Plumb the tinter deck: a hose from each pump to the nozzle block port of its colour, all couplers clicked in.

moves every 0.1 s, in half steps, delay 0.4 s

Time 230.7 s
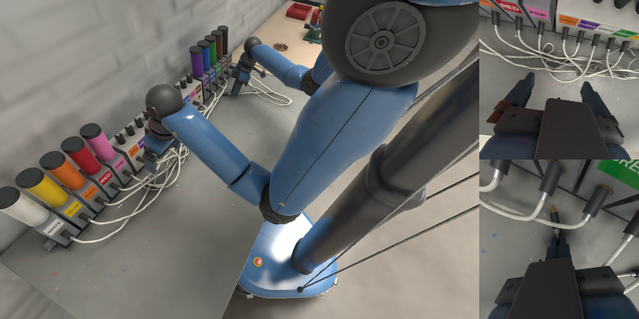C552 R504664474470596497490500600004e572604413 L451630352475596512544500590094e528606307

hold
hold
hold
hold
hold
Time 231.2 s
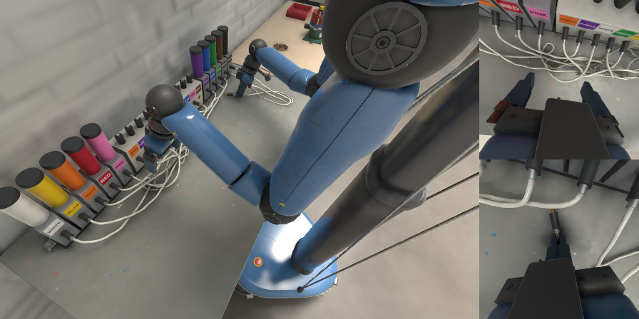C552 R508664474472596500502500600016e575605411 L451630352475596512544500590094e528606307

hold
R498500500500496502500
R496500501501490504500
R492498501501480506500
R490498499501472506500
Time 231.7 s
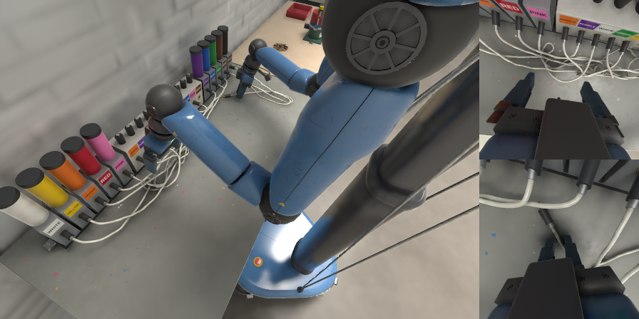C552 R508664474472596500502500600024e574605411 L451630352475596512544500590094e528606307

R486498498499470506500
R481500496499472506500
R479498495499480504500
R483500494500488502500
R489500495500494500500
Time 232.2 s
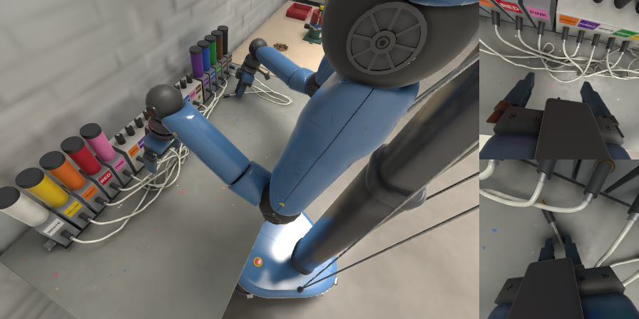C552 R506664474468595496485500599024e573604413 L451630352475596512544500590094e528606307

hold
hold
hold
R494500501
R488498500
